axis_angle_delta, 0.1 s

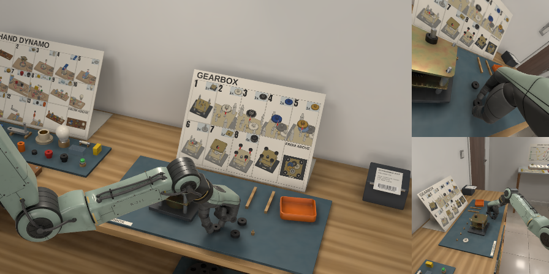R 446 -475 891, 2 -2 -100, 79 -61 3, 10, tips 20 35 149, 21 74 150, 9 54 76, -13 52 68. Camera -777 -712 1944, 83 19 -53, 25 -97 4

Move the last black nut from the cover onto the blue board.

position: 0.0 0.0 0.0; gripper: 0.9; thumb: -0.1 0.0 0.0; index: 0.1 0.1 0.0; middle: 0.0 0.0 0.0; ring: 0.0 0.0 0.0
